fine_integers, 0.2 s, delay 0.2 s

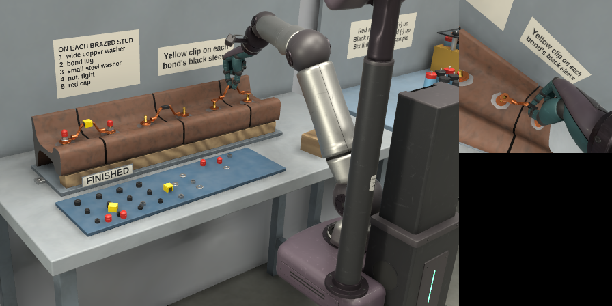R 684 -117 961, 3 -1 -100, 100 -1 3, 0, tips 15 35 124, 16 56 126, 7 44 67, -10 42 59, -22 41 53. Base. Camera -711 1003 1539, 71 -57 -41, -61 -79 4
68362,-11679,96108,22089,21970,263,0,1538,3537,12446,1595,5613,12595,668,4382,6679,-973,4200,5880,-2164,4062,5330,0,0,0

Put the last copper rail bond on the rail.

68481,-11648,95214,22076,21957,282,0,1656,4236,12245,1703,4902,12375,663,4375,6659,-985,4131,5868,-2140,4063,5319,-17,-3,0
